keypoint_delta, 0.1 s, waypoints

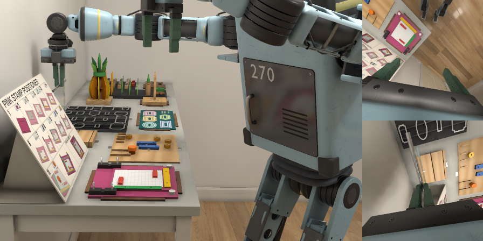R -418 293 1602, 0 100 0, 100 0 6, 7. L -45 97 1072, 0 100 0, 55 0 -84, 110. Base. Camera 1325, 1 25 97, 100 -4 0

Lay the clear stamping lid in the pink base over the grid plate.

R519475509506499503493499502 L500500500501500499500500499 B500500500
